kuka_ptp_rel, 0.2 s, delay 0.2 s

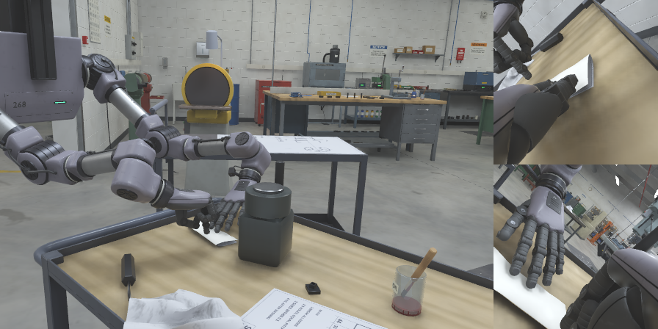R joints 44 -18 61 33 -67 -63, 685 51 884, 27 29 -92, 36 85 38, 0, tips 21 44 80, 20 47 125, 5 43 75, -11 40 66, -27 38 60. L joints 47 8 53 49 -92 -86, 640 226 823, 12 -10 -99, -10 99 -11, 30, tips 56 -104 74, 30 -143 97, 5 -153 102, -20 -145 97, -44 -122 85. Torso joints 409. Base. Camera 1282 -643 1267, -56 80 -23, 81 58 3

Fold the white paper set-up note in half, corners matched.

R: PTP_REL {A1 -0.04, A2 0.01, A3 0.07, A4 -0.01, A5 -0.04, A6 0.01}
L: PTP_REL {A1 0.05, A2 -0.03, A3 -0.23, A4 -0.02, A5 0.12, A6 -0.12}
